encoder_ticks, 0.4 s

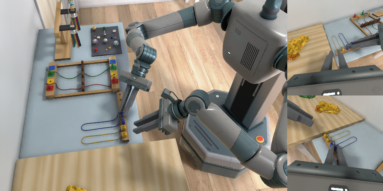R joints 66 31 -59 114 -136 76 40, 716 -52 812, 66 38 -65, 50 -87 0, 12. L joints 76 37 -61 111 -121 72 34, 721 81 877, 62 -43 -66, -58 -82 0, 21. Torso joints 478. Base. Camera 981 554 1723, -33 -54 -77, -86 51 1
2799,2406,1377,3340,503,2913,2509,12,2914,2470,1352,3312,670,2866,2435,21,478,0,0,2048

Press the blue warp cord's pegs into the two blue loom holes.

2885,2422,1409,3327,582,2970,2515,0,2916,2456,1348,3321,658,2877,2455,21,478,0,0,2048
